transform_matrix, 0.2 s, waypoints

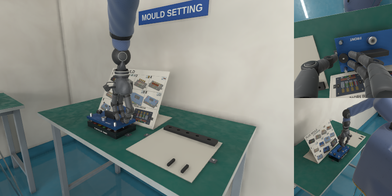R 661 -193 862, -1 1 -100, -9 100 1, 29, tips 0 -27 177, 15 25 178, -15 25 178. Base. Camera 378 -854 1136, 51 82 -26, 85 -53 -1
matrix: -0.996 -0.089 -0.008 0.661 -0.089 0.996 0.008 -0.193 0.007 0.009 -1.000 0.862; gripper: 0.029; thumb: 0.000 -0.027 0.177; index: 0.015 0.025 0.178; middle: -0.015 0.025 0.178
base: 0.000 0.000 0.000

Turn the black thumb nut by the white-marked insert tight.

matrix: -0.874 -0.486 -0.003 0.662 -0.486 0.874 0.007 -0.193 -0.001 0.007 -1.000 0.862
